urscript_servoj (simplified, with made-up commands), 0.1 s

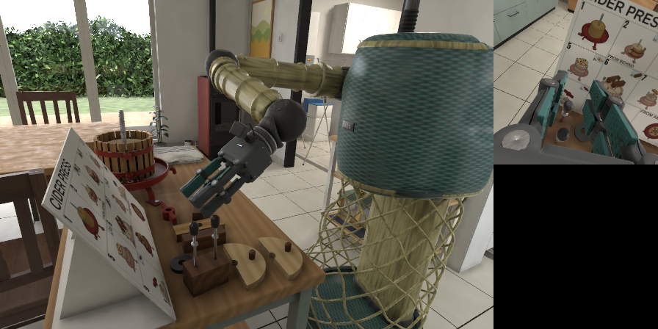R joints 96 2 80 103 36 76 93, 729 329 999, 79 27 -55, 33 -94 0, 34. Torso joints 616. Camera 783 795 1239, -27 -90 -35, -96 27 4
servoj([1.6740, 0.0422, 1.4012, 1.7947, 0.6200, 1.3311, 1.6311])
rq_move(178)
set_torso([0.616])

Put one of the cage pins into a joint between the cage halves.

servoj([1.6671, 0.0380, 1.3947, 1.7874, 0.6124, 1.3239, 1.6320])
